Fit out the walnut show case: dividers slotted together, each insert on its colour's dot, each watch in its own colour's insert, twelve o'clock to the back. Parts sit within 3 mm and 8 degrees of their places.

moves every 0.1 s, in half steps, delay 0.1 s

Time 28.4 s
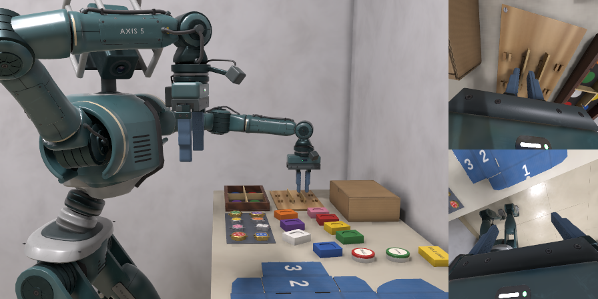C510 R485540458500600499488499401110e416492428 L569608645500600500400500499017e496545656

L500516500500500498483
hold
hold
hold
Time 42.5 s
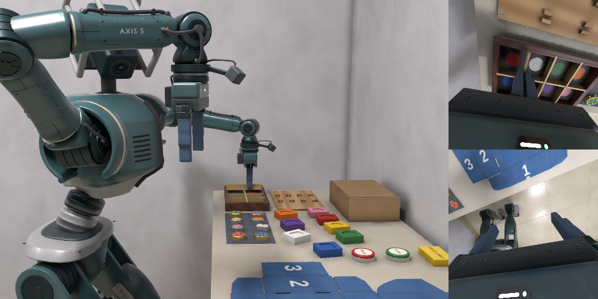C510 R485540457500600499488499401110e416492428 L524606663500600500502500400003e452540679

L501500496
L501500494
L498500498
L498500500
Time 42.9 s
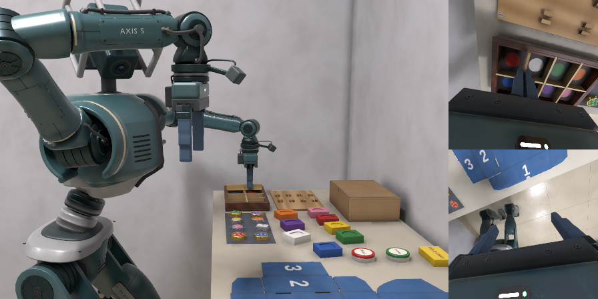C510 R485540458500600499488499401110e416492428 L524606662500600501502501400003e452540679

L498502502
L499502504
L500502502
L500504500
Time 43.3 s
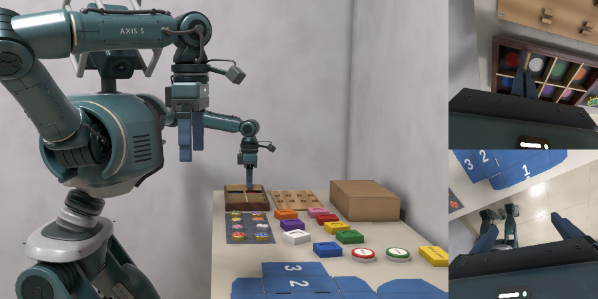C510 R485540457500600499488499401110e416492428 L523607663500600500502500400003e452540679

hold
hold
hold
L500506500
L500510500
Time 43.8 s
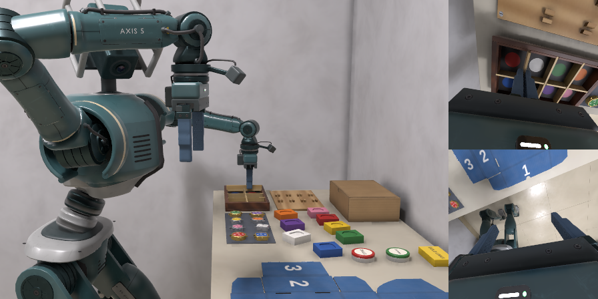C510 R485540457500600499488499401110e416492428 L523607663500600500502500400003e452540679

L500512500
L500512500
L500512500
L500510500
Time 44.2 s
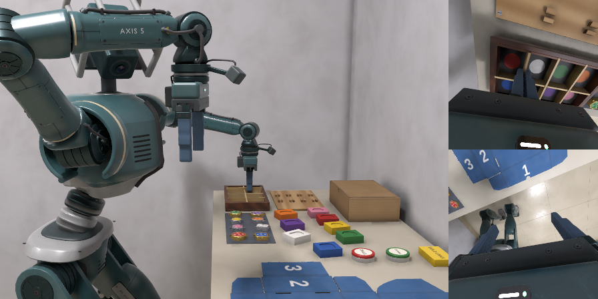C510 R485540457500600499488499401110e416492428 L523610663500600500502500400003e452540679

L500508500
L500506500
hold
hold
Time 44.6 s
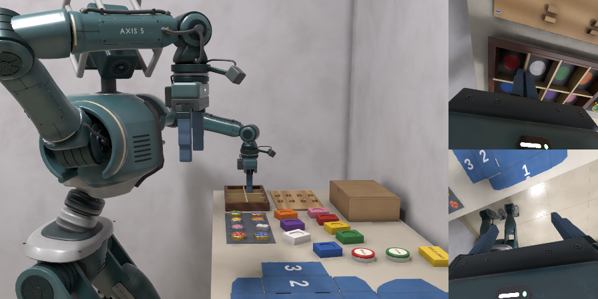C510 R485540457500600499488499401110e416492428 L523611663500600500502500400003e453540679

L500502500500500500511
hold
hold
hold
L502488498500500500540
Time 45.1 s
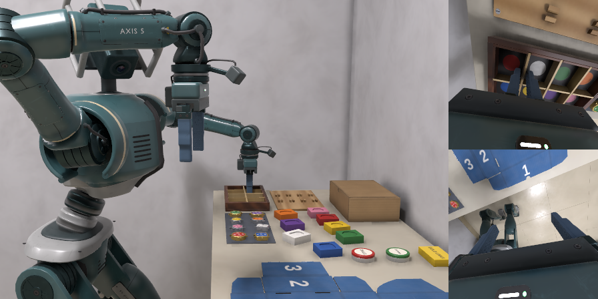C510 R485540458500600499488499401110e416492428 L523612663500600500502500400014e453540679

L503470494500498500540
L510462475500496500536
L521470445500492500500
L532482418500488500500
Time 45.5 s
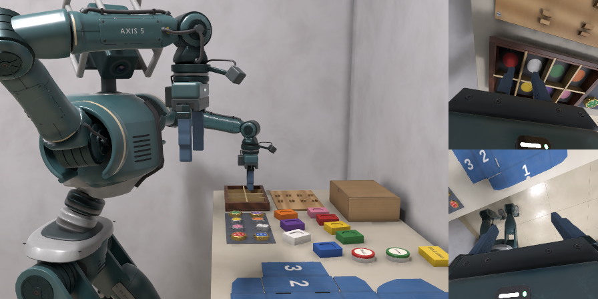C510 R485540458500600499488499401110e416492428 L524606660500600500503500400041e453540679

Re502500500 L537492409500486500500e564502482
L537498409500488500500
L537498407500488500500
L535502406500488500500
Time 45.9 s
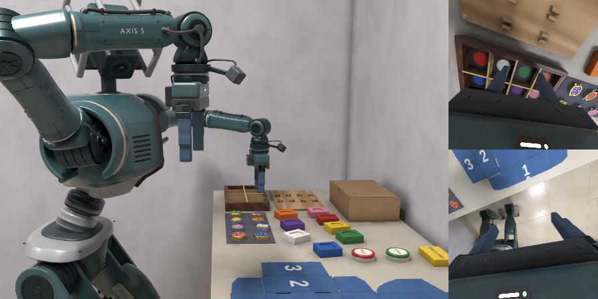C510 R485540458500600499488499401110e416492428 L532604641500600500512501401059e466541676

L537502407498488500500
L537500407498486500500
L535500408500486500500
L535500410500488500500
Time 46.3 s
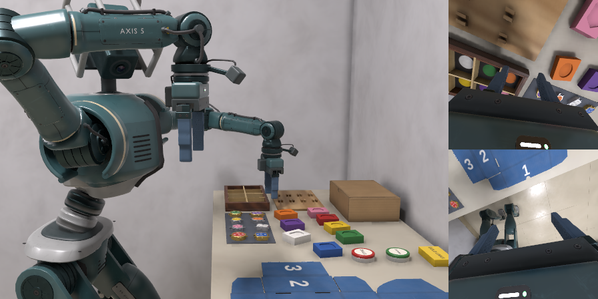C510 R485540458500600499488499401110e416492428 L541604621500600500522500403059e483543667

L535500412500490498500e562502445
L530504428498490498500e548500453
L520508453
L510510475500496500500
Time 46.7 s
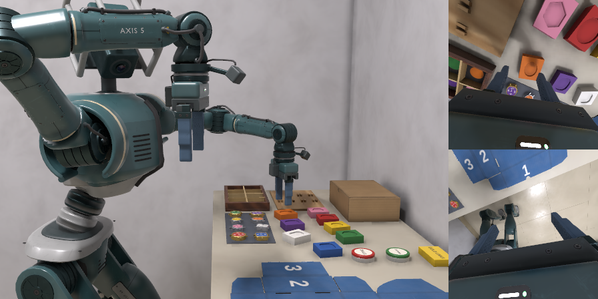C510 R485540457500600499488499401110e416492428 L549605601500600500531500405059e497544654

L504506490500498500500
hold
hold
hold
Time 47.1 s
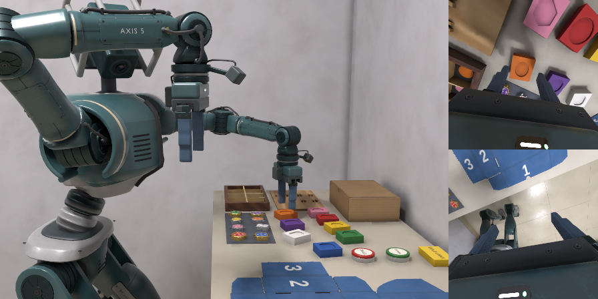C510 R485540458500600499488499401110e416492428 L549606599500600500532500405059e498544653

hold
L498508502
L495516503
L497522504500498500500
L500524502
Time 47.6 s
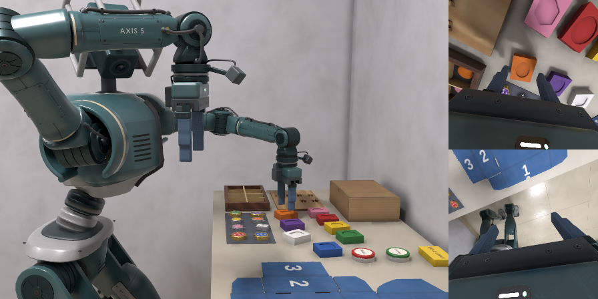C510 R485540457500600499488499401110e416492428 L549608600500600500532500405059e498546654

L500520500
L500512500
hold
hold
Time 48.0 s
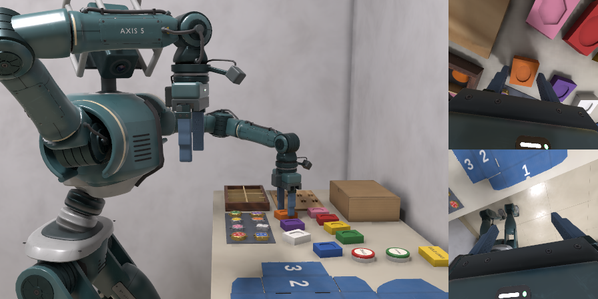C510 R485540457500600499488499401110e416492428 L549611600500600500533500406059e498547653

L500500500500500500487
hold
hold
hold
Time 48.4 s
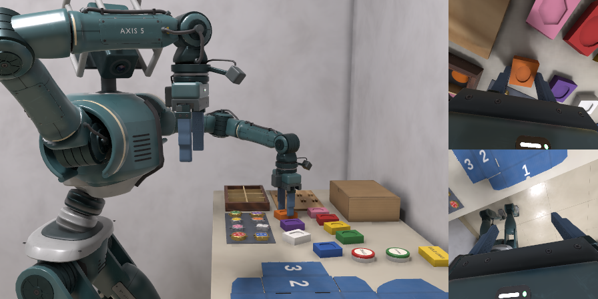C510 R485540457500600499488499401110e416492428 L549612600500600500533500406050e498547653

L500496500
L498478502500504500494
L492458509500510500500
L476450533500516500500
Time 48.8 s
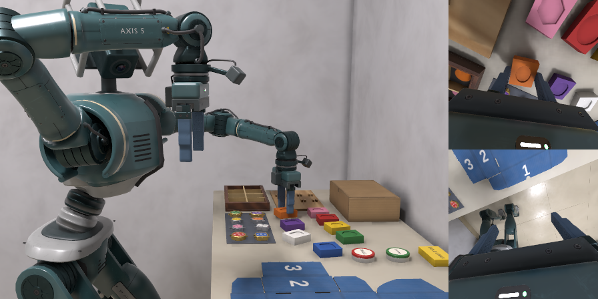C510 R485540457500600499488499401110e416492428 L548607601500600500530500405050e497545655

L458456556500520500500
L446474572500522500500
L438492579500522502500
L438500579502522502500
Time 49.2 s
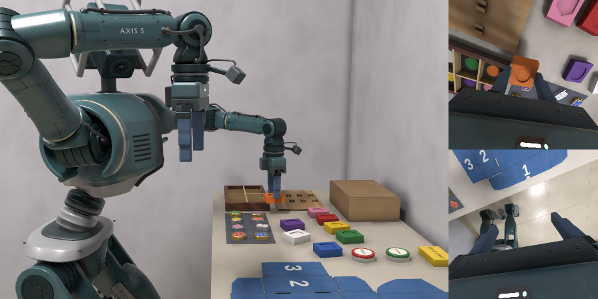C510 R485540458500600499488499401110e416492428 L537601615500600500514500401050e483542667

L446502572502520500500
L461504554500516500500
L474508534500510502500
L487506516
